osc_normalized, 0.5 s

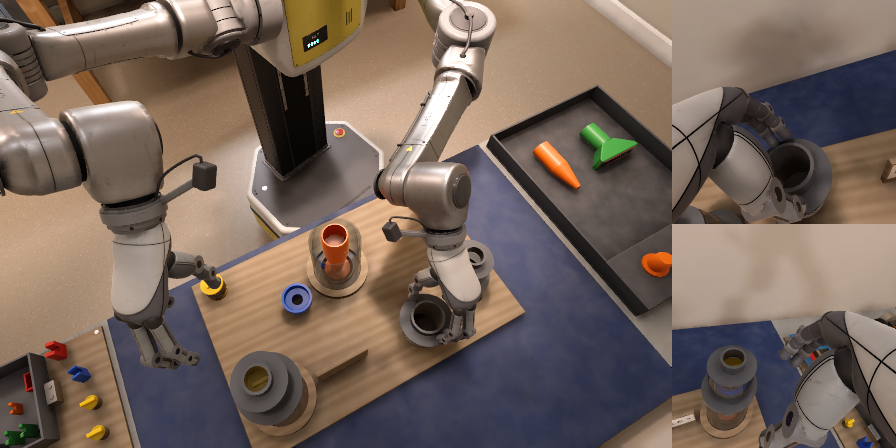R 553 -591 1105, 24 16 -96, 54 -84 0, 81, tips 11 3 134, 25 100 135, 7 100 135, -11 43 72. L 730 -316 909, -3 -31 -95, -100 9 1, 66, tips 12 -10 134, 26 -92 135, 7 -92 135, -11 -44 71. Camera 787 -549 1626, -36 29 -88, 67 74 -3

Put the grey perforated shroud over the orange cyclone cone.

[0.000, 0.000, 0.000, 0.000, 0.000, 0.000, -0.55, 0.000, 0.000, 0.000, 0.000, 0.000, 0.000, 0.000, 0.000, 0.000, 0.000, 0.000, 0.000, -0.001, -0.003, -0.007, 0.000, 0.000, 0.000, -0.07, 0.006, -0.030, 0.000, 0.000, 0.039, 0.000, 0.000, 0.038, 0.000, -0.004, 0.000, 0.004]
